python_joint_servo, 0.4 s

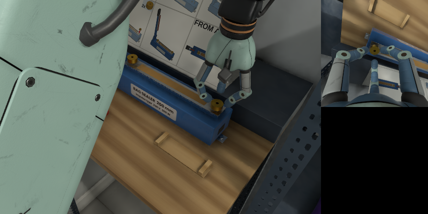R joints 16 27 82 3 63 -76, 518 -153 122, -1 0 -100, 52 86 0, 34, tips 0 -25 147, 22 12 147, -21 13 147. Torso joints 239. Base. Camera 48 -141 517, 70 17 -70, 28 -96 4
arm.servo_j([0.286, 0.475, 1.426, 0.051, 1.094, -1.332])
arm.gripper.move(0.034)
arm.move_thumb(0.000, -0.025, 0.147)
arm.move_index(0.022, 0.012, 0.147)
arm.move_middle(-0.021, 0.013, 0.147)
torso.move(0.239)
base.move(0.000, 0.000, 0.000)

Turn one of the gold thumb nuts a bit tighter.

arm.servo_j([0.283, 0.490, 1.443, 0.051, 1.062, -1.330])
arm.gripper.move(0.033)
arm.move_index(0.021, 0.012, 0.147)
